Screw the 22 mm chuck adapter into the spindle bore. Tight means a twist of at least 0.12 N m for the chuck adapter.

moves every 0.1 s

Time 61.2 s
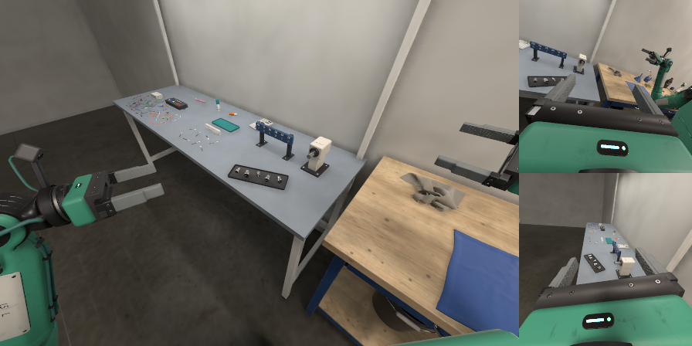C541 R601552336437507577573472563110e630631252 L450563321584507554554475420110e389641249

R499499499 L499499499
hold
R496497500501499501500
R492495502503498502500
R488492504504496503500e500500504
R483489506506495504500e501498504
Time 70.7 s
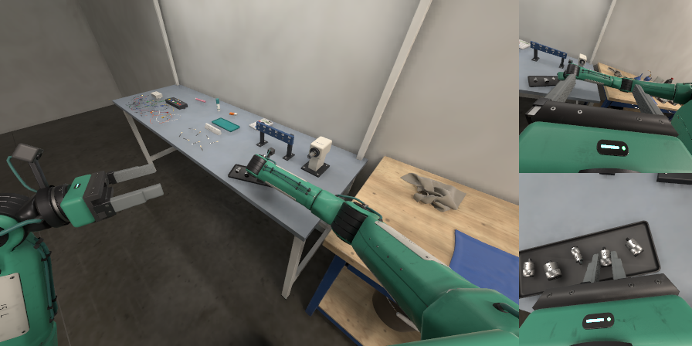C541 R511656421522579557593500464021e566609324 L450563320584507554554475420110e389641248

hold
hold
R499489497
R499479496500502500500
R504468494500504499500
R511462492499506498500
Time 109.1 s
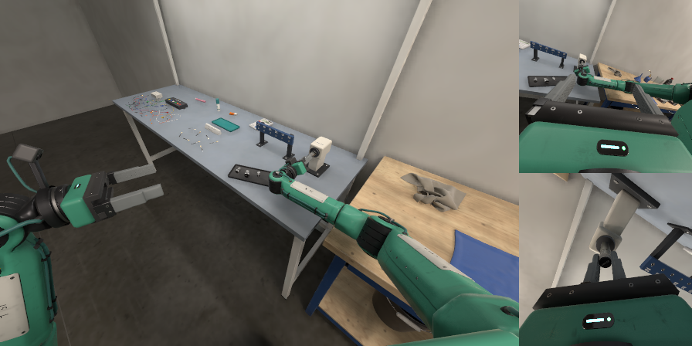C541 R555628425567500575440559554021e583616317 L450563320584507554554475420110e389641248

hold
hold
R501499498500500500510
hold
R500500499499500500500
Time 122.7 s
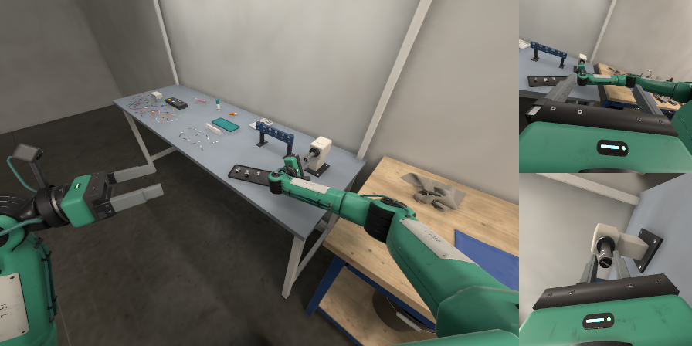C541 R555628424567499574539585466031e586605323 L450563320584507554554475420110e389641248

R500499499463500460500e498482510
R500499499463500460500
R501498499463500460500
R501499499463500460500
R501499499463500460500
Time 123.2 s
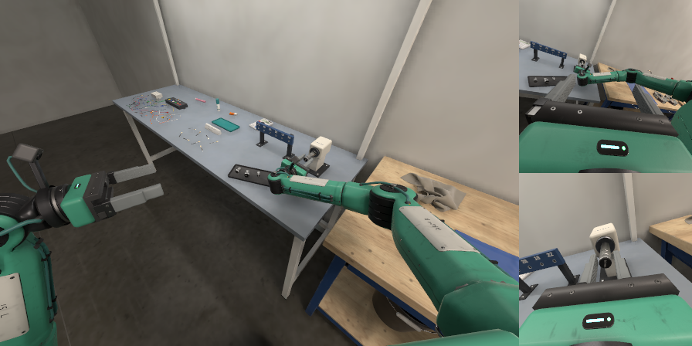C541 R555628424567499574574508433031e586595328 L450563320584507554554475420110e389641248

R500499499463500460500e495481508
R500499498463500460500
R500499498463500460500
R501499499463500460500
R501499499463500460500
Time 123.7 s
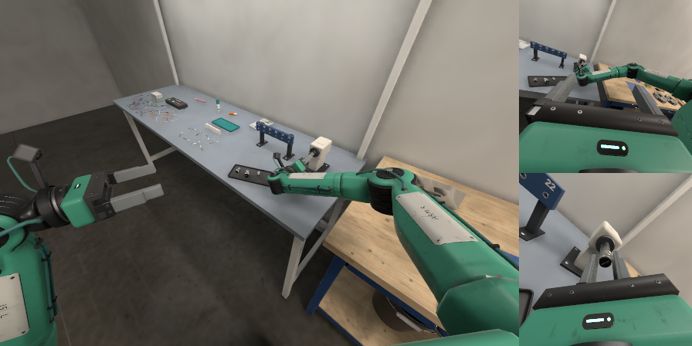C541 R555628424567499575536413467031e584585332 L450563320584507554554475420110e389641248

R501499499462500459500
R500499499462500460500e489480507
R500499499463500461500
R500498499467500464500
R501499498480500479500
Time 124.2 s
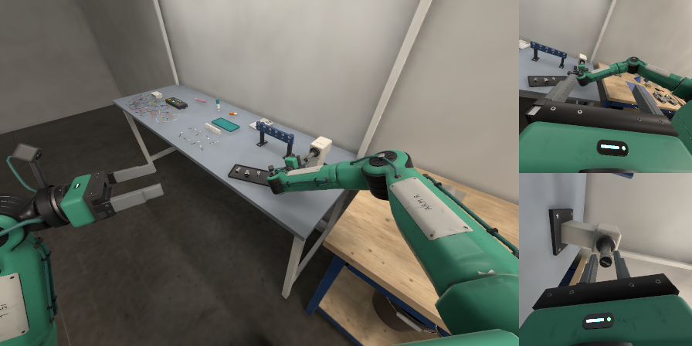C541 R555627424566499575467410529031e580575335 L450563320584507554554475420110e389640248

R501499499493500493500
hold
R501499499500500500480
hold
hold
hold
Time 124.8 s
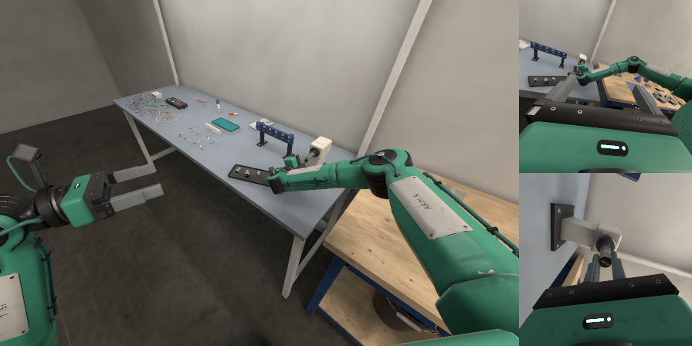C541 R555627424566500575464412531021e579574335 L450563320584507554554475420110e389640248

R500500498504500505500
R500500498517500519500
R500500498530500533500
R500499499536500539500
R500499499537500540500
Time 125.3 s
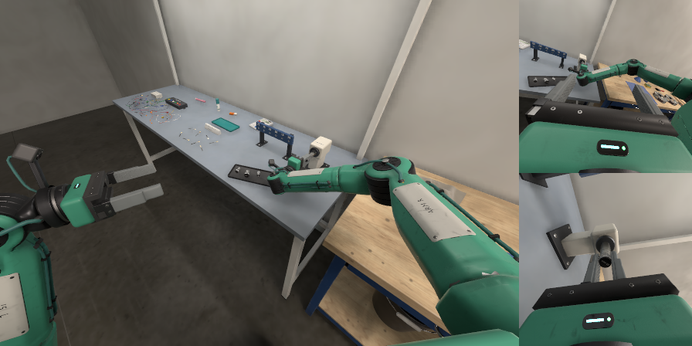C541 R555628424566500575505400495021e582580334 L450563320584507554554475420110e389641248

R500499499537500540500e503517495
R500498499537500541500
R500498498536500540500
R500498498536500540500
R500498498537501540500
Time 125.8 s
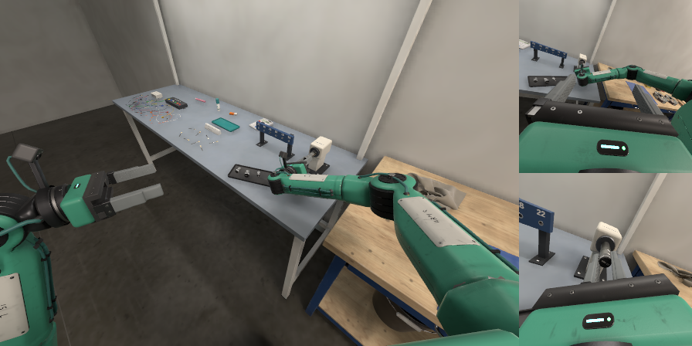C541 R555628424566500575563446444021e586590330 L450563320584507554554474420110e389640248

R500497498537501540500
R500497498537500540500
R500497498537501540500e498516493
R500497498536501540500
R500497498537501540500
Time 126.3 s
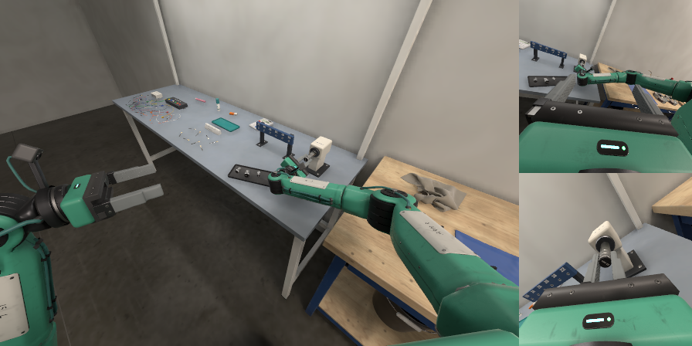C541 R555628424567500575563553444021e587599325 L450563320584507554554475420110e389640247

R500497498537501541500
R500497498537501541500e496515493
R500498498537501540500
R500498498536501540500
R500498498536501540500
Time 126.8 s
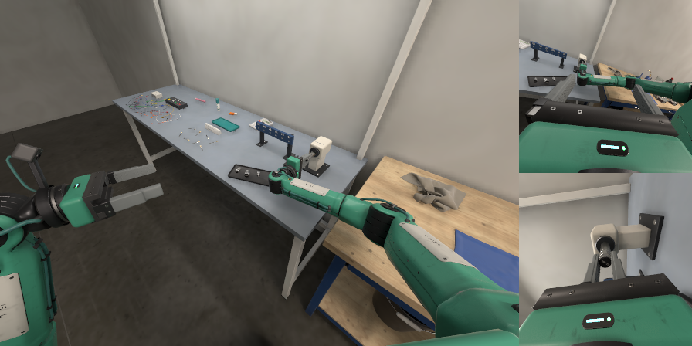C541 R555628425567500574506600495021e586609321 L450563320584507554554475420110e389640248

R500498498535501539500e494513492
R501498498529500532500
R500498498522500525500
R500499498520500523500
R500499498519500522500
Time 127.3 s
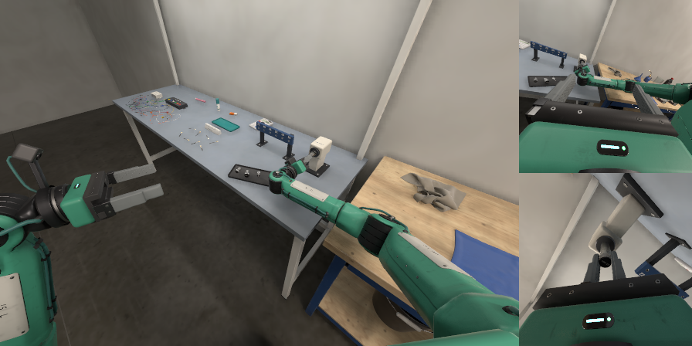C541 R555628425567500574447570548021e584615317 L450563320584507554554475420110e389640248

R500499498519500522500
R500498499518500520500
R500498498511500512500e497501500
hold
R500498498501500501500
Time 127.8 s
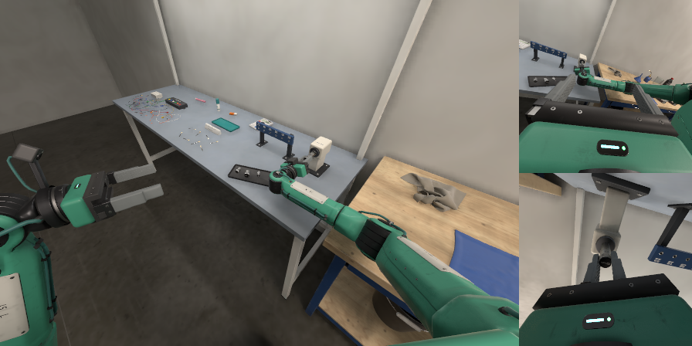C541 R555628424567501574432541561021e583617316 L450563320584507554554475420110e389641248

hold
R500498498500500501519
hold
hold
hold
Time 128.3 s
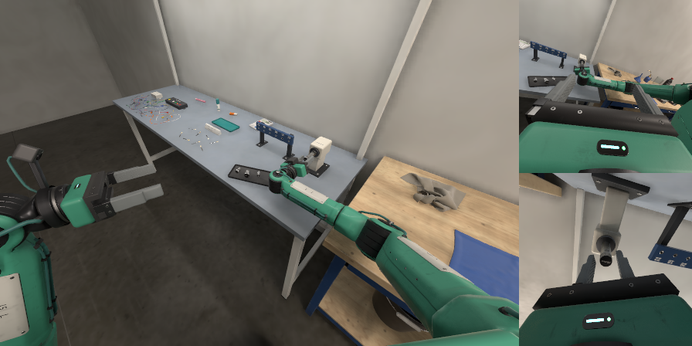C541 R555628424567501574432540561040e583617316 L450563320584507554554475420110e389641248

R500500499500500499503
R496500495499500498500
R492499490497500497507
R486496483495500494500
R482493478493500492505
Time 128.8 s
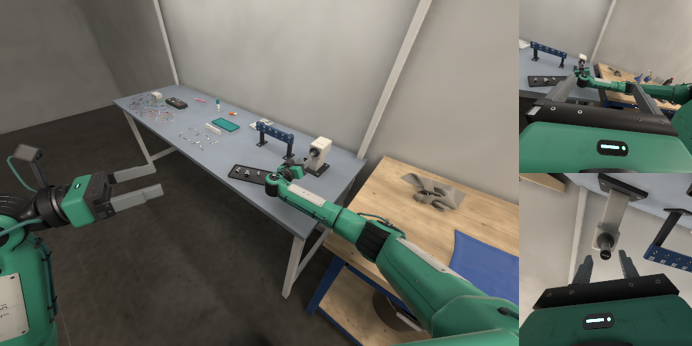C541 R550627419567501574435549558055e582618315 L450563320584507554554475420110e389641248

R481486477491500490500
R482479478489500488504
R484477480489500488500
R486478483491500490500
R491484488494500493500
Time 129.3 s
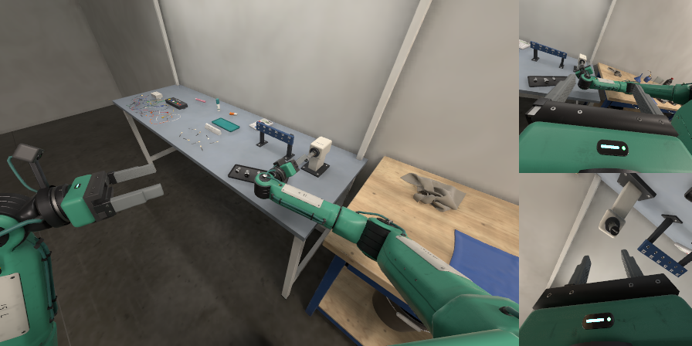C541 R541617409566501575446570547059e583617316 L450563320584507554554475420110e389641248

R495490493496501495500e498494505
hold
R500497499
hold
hold
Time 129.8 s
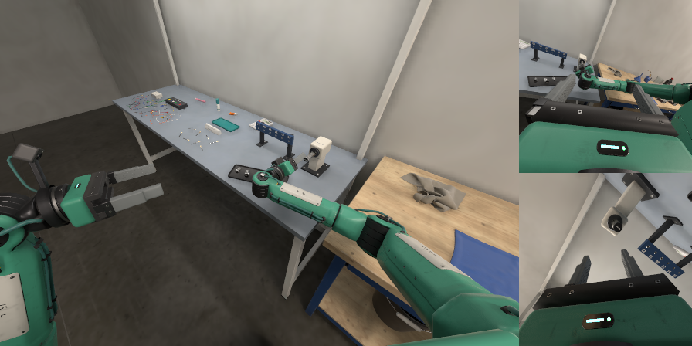C541 R540615408567501574449573546059e583615318 L450563320584507554554475420110e389641248

hold
hold
hold
hold
hold
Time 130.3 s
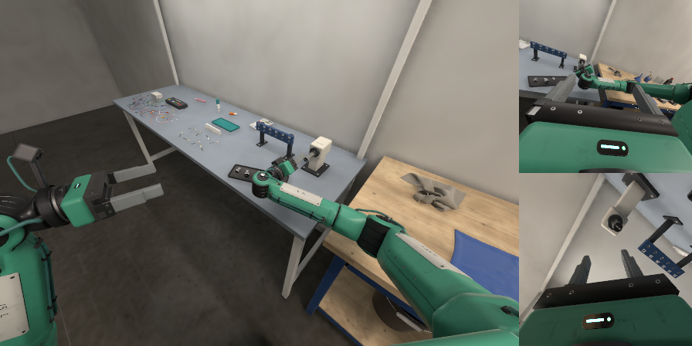C541 R540615408567501574449573546059e583615318 L450563320584507554554475420110e389641248

done
